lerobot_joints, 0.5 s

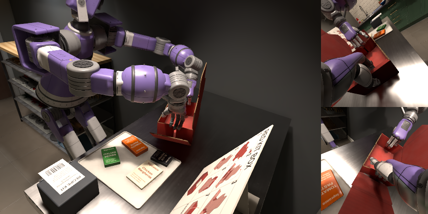R joints 110 21 -91 57 106 -80 -62, 576 -97 73, 0 -31 -95, -11 95 -31, 0, tips 64 95 80, 23 80 105, 4 84 111, -13 78 106. L joints 94 47 -77 84 106 -60 -54, 539 151 46, 5 -1 -100, -17 99 -2, 8, tips 16 -33 125, 23 -57 123, 6 -56 122, -10 -44 55. Torso joints 456. Base. Camera 818 -703 558, -37 78 -50, 89 46 5
{"right_j1.pos": 109.8, "right_j2.pos": 21.2, "right_j3.pos": -90.6, "right_j4.pos": 57.1, "right_j5.pos": 106.3, "right_j6.pos": -79.6, "right_j7.pos": -61.7, "right_grip.pos": 0, "right_thumb_x.pos": 64.2, "right_thumb_y.pos": 95.4, "right_thumb_z.pos": 79.8, "right_index_x.pos": 23.1, "right_index_y.pos": 80.1, "right_index_z.pos": 105.1, "right_middle_x.pos": 4.4, "right_middle_y.pos": 84.0, "right_middle_z.pos": 111.4, "right_ring_x.pos": -13.0, "right_ring_y.pos": 78.4, "right_ring_z.pos": 105.9, "left_j1.pos": 94.5, "left_j2.pos": 47.4, "left_j3.pos": -77.0, "left_j4.pos": 84.0, "left_j5.pos": 105.8, "left_j6.pos": -60.4, "left_j7.pos": -53.8, "left_grip.pos": 8, "left_thumb_x.pos": 16.2, "left_thumb_y.pos": -33.4, "left_thumb_z.pos": 125.4, "left_index_x.pos": 22.8, "left_index_y.pos": -57.1, "left_index_z.pos": 123.4, "left_middle_x.pos": 6.1, "left_middle_y.pos": -55.7, "left_middle_z.pos": 122.3, "left_ring_x.pos": -10.1, "left_ring_y.pos": -43.6, "left_ring_z.pos": 54.5, "t1.pos": 455.8, "forward.pos": 0.0, "left.pos": 0.0, "turn_left.pos": 0.0}

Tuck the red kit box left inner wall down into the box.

{"right_j1.pos": 109.5, "right_j2.pos": 19.6, "right_j3.pos": -91.7, "right_j4.pos": 54.8, "right_j5.pos": 105.4, "right_j6.pos": -80.3, "right_j7.pos": -62.3, "right_grip.pos": 0, "right_thumb_x.pos": 64.6, "right_thumb_y.pos": 96.0, "right_thumb_z.pos": 79.1, "right_index_x.pos": 25.0, "right_index_y.pos": 82.5, "right_index_z.pos": 107.7, "right_middle_x.pos": 4.4, "right_middle_y.pos": 84.0, "right_middle_z.pos": 111.4, "right_ring_x.pos": -14.3, "right_ring_y.pos": 80.5, "right_ring_z.pos": 106.9, "left_j1.pos": 92.6, "left_j2.pos": 45.5, "left_j3.pos": -78.2, "left_j4.pos": 79.8, "left_j5.pos": 105.6, "left_j6.pos": -61.1, "left_j7.pos": -55.2, "left_grip.pos": 0, "left_thumb_x.pos": 16.2, "left_thumb_y.pos": -53.4, "left_thumb_z.pos": 118.8, "left_index_x.pos": 22.6, "left_index_y.pos": -57.8, "left_index_z.pos": 123.4, "left_middle_x.pos": 6.1, "left_middle_y.pos": -55.8, "left_middle_z.pos": 122.4, "left_ring_x.pos": -10.3, "left_ring_y.pos": -43.5, "left_ring_z.pos": 55.9, "t1.pos": 453.9, "forward.pos": 0.0, "left.pos": 0.0, "turn_left.pos": 0.0}
